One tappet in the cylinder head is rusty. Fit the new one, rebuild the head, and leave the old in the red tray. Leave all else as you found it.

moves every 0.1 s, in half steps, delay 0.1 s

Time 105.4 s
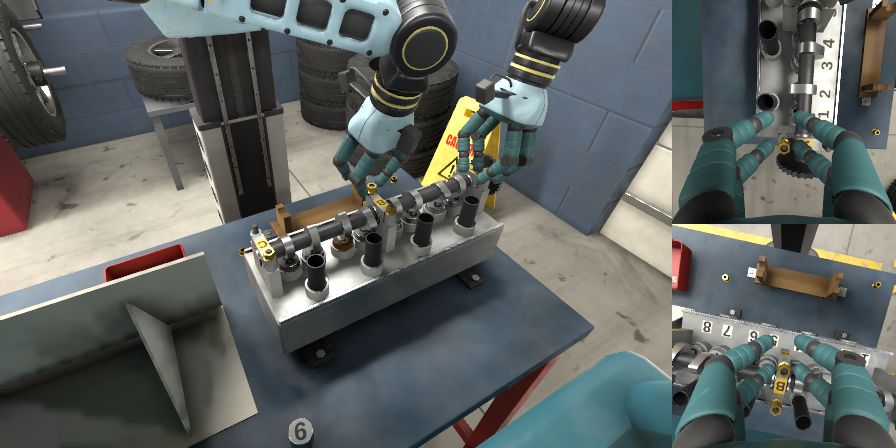C542 R507575367481596522576500565019t519483631i519518631m481518631r481483631e443502353 L553576372475596485450500587018t519517631i519483631m481482631r481517631e575501453

Rt500505500i500495500m500495500r500505500 Lt500495500i500505500m500505500r500495500
R497500501500496500500t500504500i500495500m500495500r500505500 L497498501500498500500t500496500i500505500m500505500r500495500
Rt500501499i500497499m500497499r500503499 Lt500497498i500504498m500505498r500495498
Rt500504498i500492497m500492497r500509496 Lt500495497i500509496m500510496r500490496
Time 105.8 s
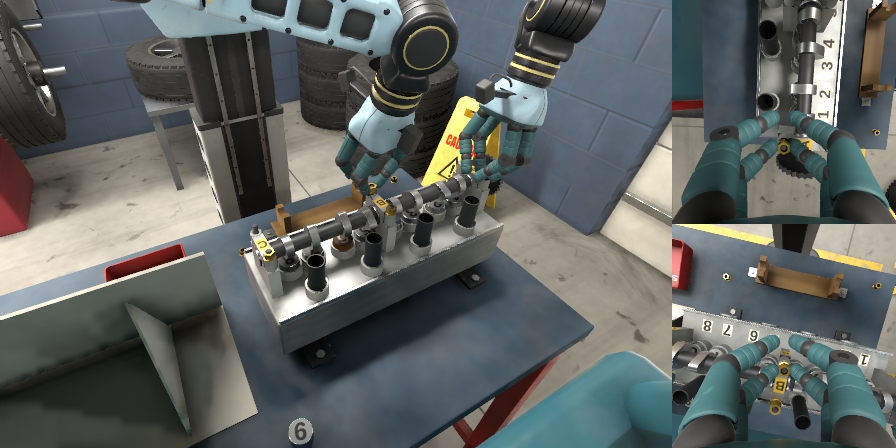C542 R507575367481596522576500565008t519488631i519512631m481514631r481487632e444502353 L553576372475596485450500587008t519512631i519488631m481487631r481513631e575501453

R496500502500498500500t500507496i500487493m500486493r500515493 L499498502500498500500t500492495i500513493m500516492r500484492
R494498501500496500500t500509496i500486493m500483492r500517492 L499498502500496500500t500492497i500513494m500516492r500483492e498494499
R494498501500486500500r500517492 L500498500500486500500t500495498i500508496m500515493r500485493e499492502
R494498498500472500500t500502500i500497499m500490496r500511496 L498498499500472500500t500502501i500498501m500505498r500495498
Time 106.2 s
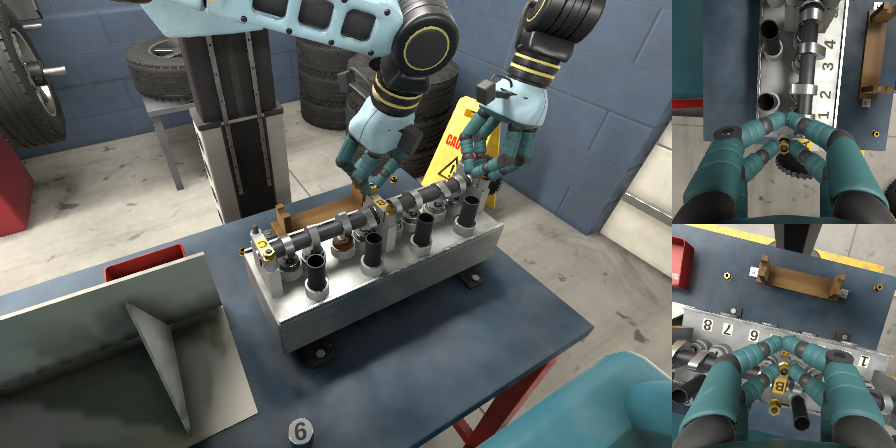C542 R507575367480596522574500567000t519493628i519505628m481512630r481488631e444502353 L553576372475596485448500586000t519507628i519495628m481488630r481512631e575501453

R493498496500440500500t500497502i500504502m500497499r500503499 L502498497501442498500t500503502i500496502m500503499r500497499
R491498492500402500500 L506498494501408498500t500503502i500496502m500503499
R492498487498374499500 L509498494498380499500t500499500i500501499m500507497r500492497
R493498486498358499500t500502499i500498499m500492497r500508497 L511498495498366499500t500494497i500509496m500514494r500485494
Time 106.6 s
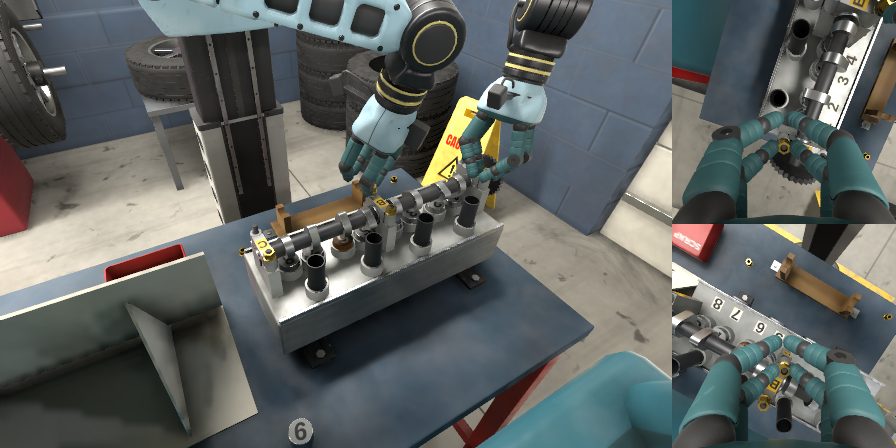C542 R506575366474596513545500589001t519490630i519508629m481513631r481487631e446502355 L554576371482596478422500562002t519510630i519492629m481487631r481513631e575500455

R495498485500352500500t500506497i500491496m500486494r500515494 L511496498497362501500t500492496i500512494m500516492r500483492e500492500
R501498484500350500500t500508496i500488494m500483492r500517492 L513496499498360499500t500494497i500509496m500515493r500484493e498490484
R503498485500350500500t500505497i500491495m500484493r500516492 L512496503498360499500t500502501i500498501m500505498r500494498e498494475
R506498487500350500500t500498501i500502501m500495498r500506498 L511496505498358499500t500504501i500495502m500502499r500497499e495496461
